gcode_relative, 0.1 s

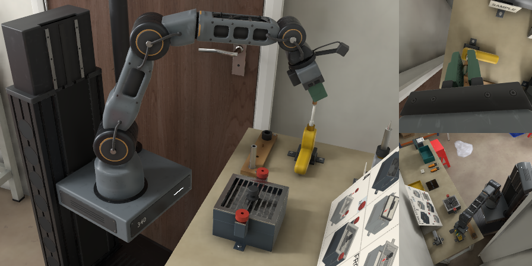R 497 317 206, 41 30 -86, 59 -81 0, 11. Base. Camera 859 -764 740, -48 71 -52, 82 57 2

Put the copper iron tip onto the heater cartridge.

G91 G1 X0.2 Y0.2 Z-3.3 A0.0 B0.0 C0.0 S0.4
